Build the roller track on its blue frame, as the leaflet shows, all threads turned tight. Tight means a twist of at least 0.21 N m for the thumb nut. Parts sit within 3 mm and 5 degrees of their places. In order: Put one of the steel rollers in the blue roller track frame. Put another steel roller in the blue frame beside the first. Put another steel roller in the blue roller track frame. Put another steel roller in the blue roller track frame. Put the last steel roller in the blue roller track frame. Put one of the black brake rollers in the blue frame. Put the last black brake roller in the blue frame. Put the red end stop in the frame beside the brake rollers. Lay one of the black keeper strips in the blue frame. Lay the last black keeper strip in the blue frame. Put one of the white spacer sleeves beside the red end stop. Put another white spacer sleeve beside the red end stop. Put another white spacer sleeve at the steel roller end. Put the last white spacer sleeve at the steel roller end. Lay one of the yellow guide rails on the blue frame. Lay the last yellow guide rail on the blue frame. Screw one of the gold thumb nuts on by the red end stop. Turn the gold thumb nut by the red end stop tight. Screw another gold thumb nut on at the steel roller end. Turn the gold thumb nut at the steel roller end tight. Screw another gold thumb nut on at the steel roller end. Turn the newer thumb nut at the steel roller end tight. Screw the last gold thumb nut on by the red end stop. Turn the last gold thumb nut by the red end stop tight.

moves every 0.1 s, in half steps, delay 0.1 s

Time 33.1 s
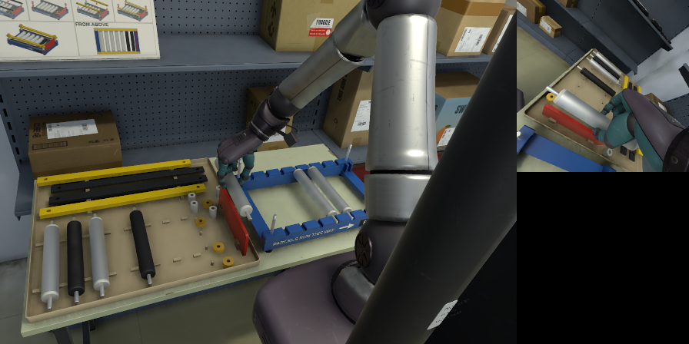C537 R504641426500600500407500462014t515528624i515568625m507545562r490543556l478542551e553523388

R642488562
R640496562
R642508562
R638520561500498500500
R629544558e545552549
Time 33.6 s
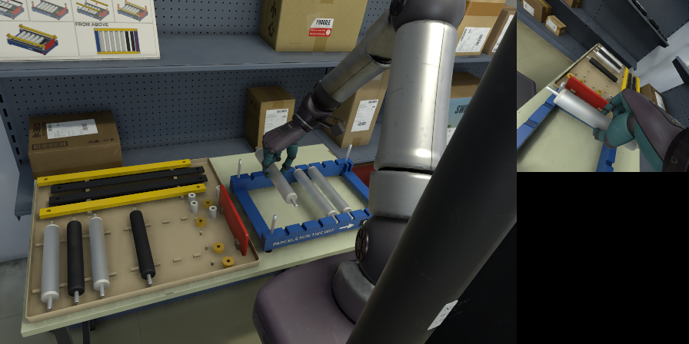C537 R528640437500600500407500462014t515528624i515568625m507545562r490543556l478542551e564525391

R614564550
R582580535
R551582522500500498500
R525566508
R510544501
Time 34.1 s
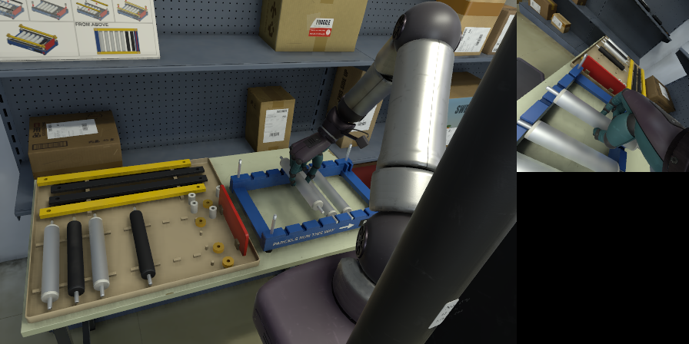C537 R548653446500600499408499461014t515528624i515568625m507545562r490543556l478542551e572536400

R504522499
R500510498
hold
hold
hold
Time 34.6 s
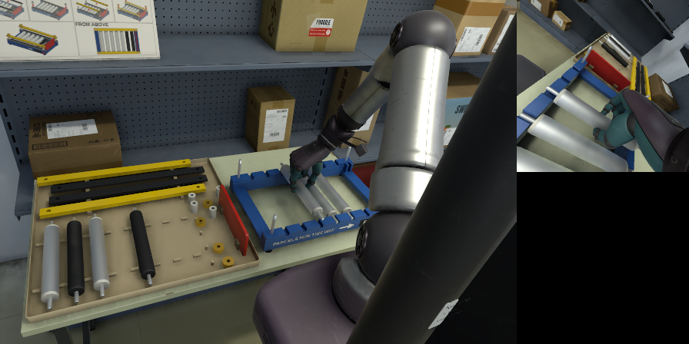C537 R549658447500600500408500461014t515528624i515568625m507545562r490543556l478542551e573540403

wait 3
R498496498
hold
hold
R499508496
R501518496500498500500t501525492
R501524496
R501524496
R501520496
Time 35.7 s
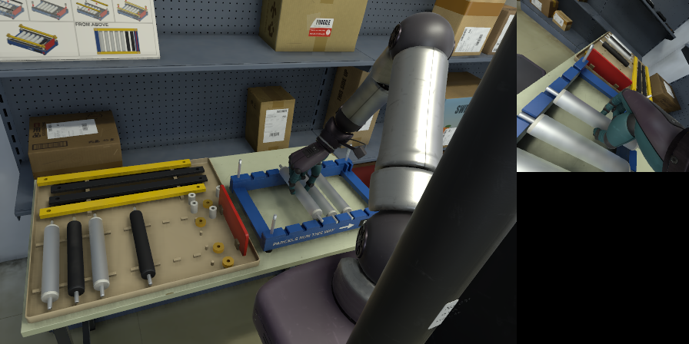C537 R549660446500600500408500461014t515527624i515568625m507545562r490543556l478542551e573541404

R500518498
R500512498
hold
hold
hold
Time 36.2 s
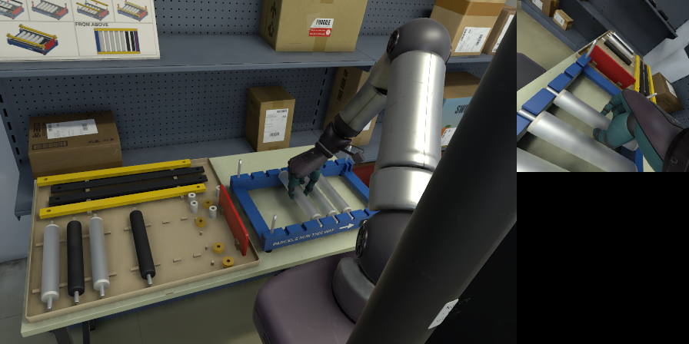C537 R549663446500600499408500461014t515527624i515568625m507545562r490543556l478542551e573544405

Rt501520494i503480494
Rt500507499i501493499
Rt500499500i500501500
Rt500497500i500503500
R500498498t500496500i500504500
R500494498
R500480498i500501500m500500501r500500501l500500501
R500462498i500499500m500499505r500500503l500499503
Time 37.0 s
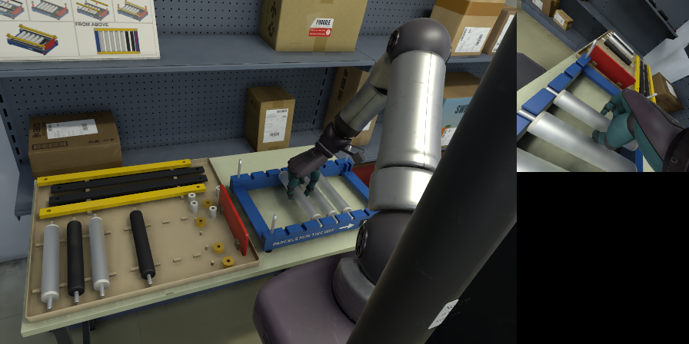C537 R549663446500600500408500461021t514522625i514572626m507545562r490543556l478542551e573544405

R496442497m500498507r500499504
R489430492m500498508r500498507l501498505
R464436482t500501500m499500506l501499503
R438448470m499501505r500501503e464454468
R406466455m500500502r500500502l500500502
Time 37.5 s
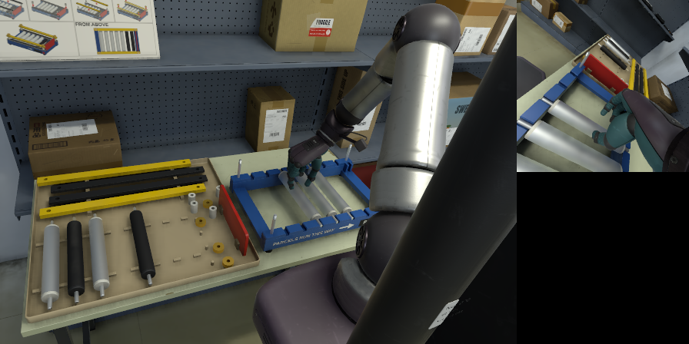C537 R546653445500600500408500461020t514522625i515571626m506543571r490541563l478540556e572537401

R383480444m500500502r500500502
R370490438
R364496435l500500502
R362500435r500499501
R363504433500502502500l501500501e441486487
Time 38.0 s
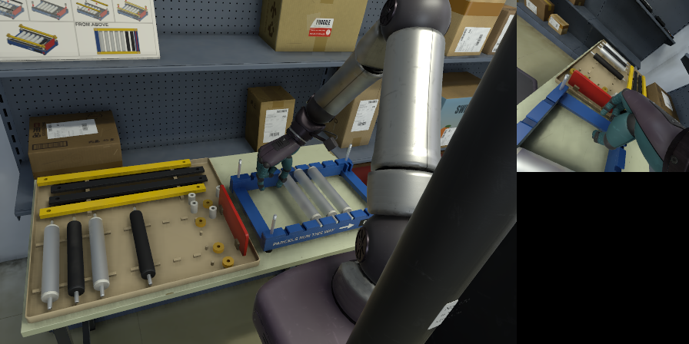C537 R524650435501600500408500461019t515523625i515571626m506543574r490541565l478539558e563530396

R363508433l501500501
R363510433
R363512433
R362512435
R362514435
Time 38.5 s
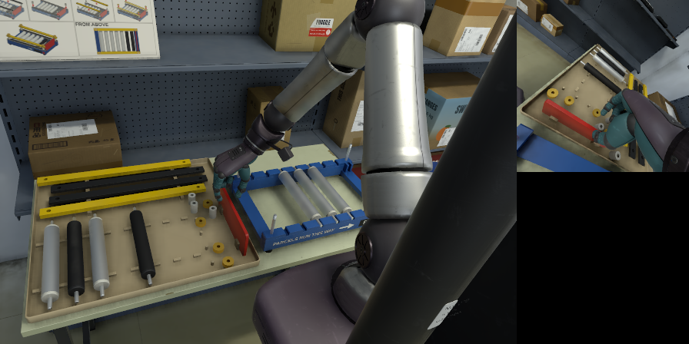C537 R497652422500600499408500461019t515523625i515571626m506543574r490540566l479539560e552529394

R362514435502502500500
R362514435e422518494
R364516435e418520494
R364518435e414526491
R364518435e412530491
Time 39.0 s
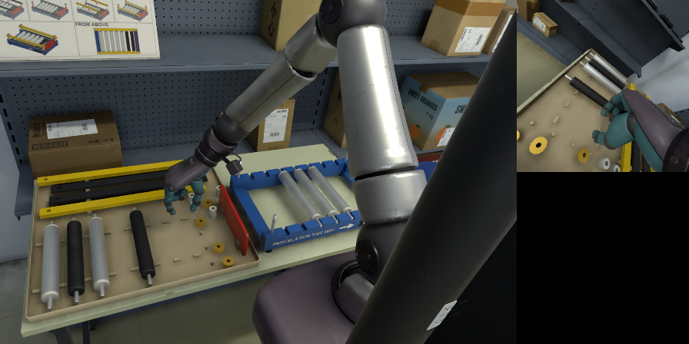C537 R470655410501600500408501462019t515523625i515571626m506543574r490540566l479539560e538532394

R364520435e411532487
R364520433e408536482
R366522433500502502500e407538476
R370522436
R385520444
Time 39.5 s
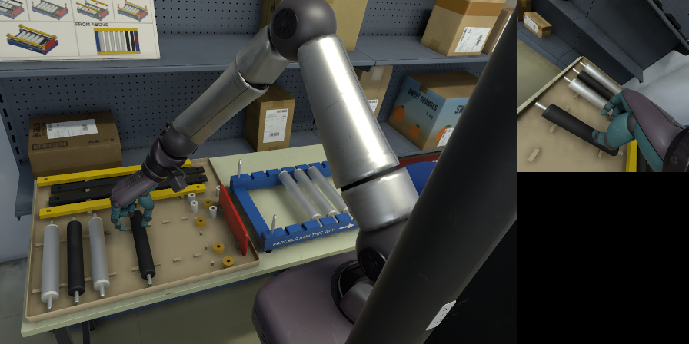C537 R444659398501600500407501462019t515523625i515571626m506543574r490540566l479539560e521538391

R404518453
R436516468
R463516480
hold
hold
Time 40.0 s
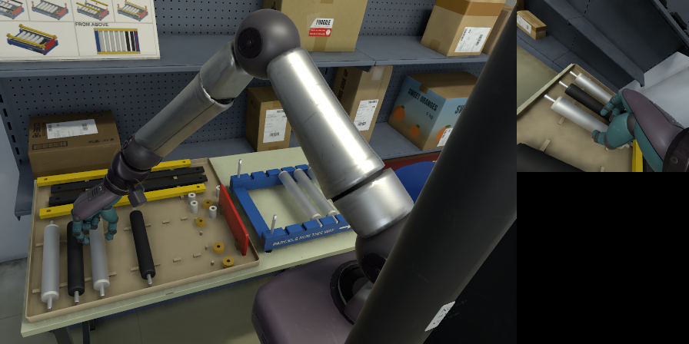C537 R429663391500600500407500463019t515523625i515571626m506543574r490540566l479539560e508544386

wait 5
R504498499
hold
R504498501
R504498501
hold
hold
hold
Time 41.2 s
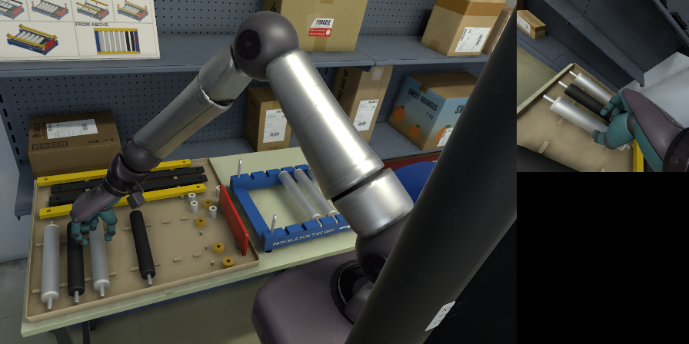C537 R428663391500600500407500463019t515523625i515571626m506543574r490540566l479539560e508545387

R502510498
R504522501
R504532501
R504538501
R502536500
R502532498
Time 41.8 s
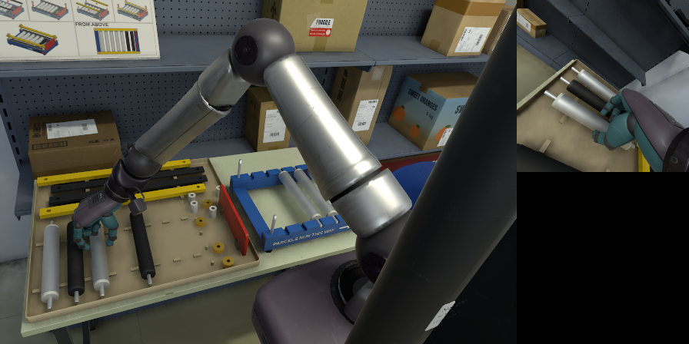C537 R429668391500600500407500463019t515523625i515571626m506543574r490540566l479539560e507548388

R502522498
Rt500507500i500493500
R502506500
R502502500t500507500i500498500
Rt501506498i501492498
